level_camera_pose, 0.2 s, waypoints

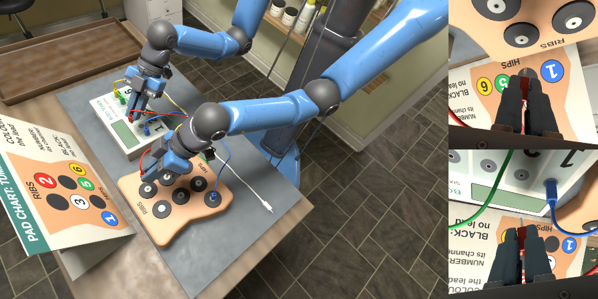R -189 549 449, -36 77 -52, 91 15 -40, 11. L -117 549 262, -62 75 -21, 13 -16 -98, 11. Base. Camera 686, 11 84 53, 99 -12 0
R453637362464577448591515460011 L471637316438575479513484402011 B500500500

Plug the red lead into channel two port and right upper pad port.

R453643363467576444589505454000 L471644315435574483520495402000
